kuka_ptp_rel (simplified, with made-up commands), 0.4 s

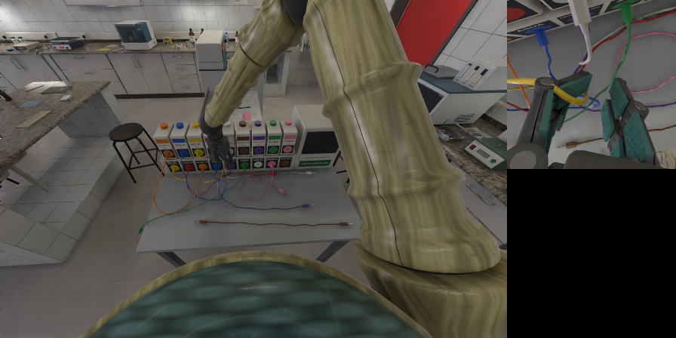R joints 130 -8 32 99 -46 -39 96, 720 99 192, 12 -10 -99, -53 -85 2, 39. Torso joints 730. Camera 135 2 777, 67 -5 -74, -7 -100 1

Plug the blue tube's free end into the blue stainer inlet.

PTP_REL {A1 -0.01, A2 -0.13, A3 -0.07, A4 -0.12, A5 0.20, A6 -0.02, A7 -0.15}
GRIP(37.2)
